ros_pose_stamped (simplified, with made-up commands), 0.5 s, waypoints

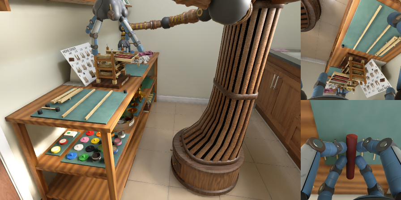R 742 -642 899, 1 -1 -100, 84 55 0, 27, tips 0 -24 177, 25 1 178, 2 23 178, -22 -2 178. L 673 404 1188, 5 -25 -97, 56 81 -18, 180, tips 0 100 179, 146 0 157, 0 -99 179, -146 0 158. Base. Camera 536 1191 1302, -3 -90 -44, -100 3 0
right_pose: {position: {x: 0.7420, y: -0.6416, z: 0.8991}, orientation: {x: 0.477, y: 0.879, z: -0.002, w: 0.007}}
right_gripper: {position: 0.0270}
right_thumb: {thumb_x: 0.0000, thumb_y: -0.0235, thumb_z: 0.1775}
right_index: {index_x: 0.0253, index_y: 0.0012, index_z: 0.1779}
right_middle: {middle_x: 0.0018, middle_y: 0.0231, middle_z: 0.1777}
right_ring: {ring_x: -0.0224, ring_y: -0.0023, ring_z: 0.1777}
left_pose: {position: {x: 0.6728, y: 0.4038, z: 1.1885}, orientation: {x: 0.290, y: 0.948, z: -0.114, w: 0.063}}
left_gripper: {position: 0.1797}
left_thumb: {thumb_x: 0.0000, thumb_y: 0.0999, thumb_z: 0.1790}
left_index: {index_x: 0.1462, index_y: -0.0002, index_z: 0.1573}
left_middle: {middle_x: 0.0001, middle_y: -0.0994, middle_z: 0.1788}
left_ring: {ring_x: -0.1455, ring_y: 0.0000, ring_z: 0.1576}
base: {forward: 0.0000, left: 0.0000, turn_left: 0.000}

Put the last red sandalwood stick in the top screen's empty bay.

right_pose: {position: {x: 0.6986, y: -0.5428, z: 0.9528}, orientation: {x: 0.477, y: 0.879, z: -0.002, w: 0.002}}
right_gripper: {position: 0.0108}
right_thumb: {thumb_x: 0.0000, thumb_y: -0.0185, thumb_z: 0.1755}
right_index: {index_x: 0.0153, index_y: -0.0038, index_z: 0.1728}
right_middle: {middle_x: -0.0051, middle_y: 0.0139, middle_z: 0.1736}
right_ring: {ring_x: -0.0133, ring_y: 0.0057, ring_z: 0.1734}
left_pose: {position: {x: 0.6733, y: 0.4046, z: 1.1878}, orientation: {x: 0.290, y: 0.948, z: -0.114, w: 0.063}}
left_gripper: {position: 0.1798}
left_index: {index_x: 0.1459, index_y: -0.0002, index_z: 0.1577}
left_middle: {middle_x: 0.0001, middle_y: -0.0997, middle_z: 0.1788}
base: {forward: -0.0001, left: 0.0000, turn_left: 0.000}
